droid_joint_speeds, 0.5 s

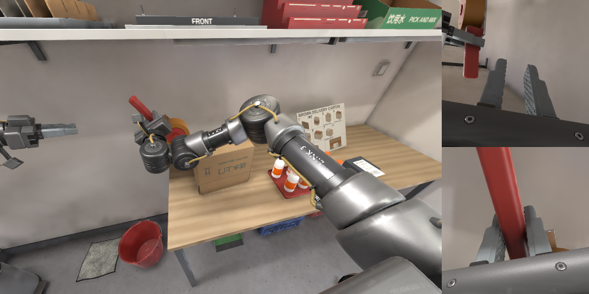R joints 97 0 -115 91 30 -86 -122, 696 67 406, 99 7 12, 0 -88 47, 22. L joints 81 54 -57 75 -53 36 63, 676 307 407, 42 -87 -28, 90 43 0, 22. Torso joints 751. Base. Head -17 38. Camera 134 -25 660, 75 -23 -61, -30 -96 0

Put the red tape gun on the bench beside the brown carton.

[-0.01, 0.28, 0.49, 0.22, -0.25, 0.08, -0.33, 1.00, 0.00, 0.00, 0.00, -0.01, 0.00, 0.00, 0.00, 0.80, 0.001, 0.000, 0.000, 0.000, 0.00, 0.00]
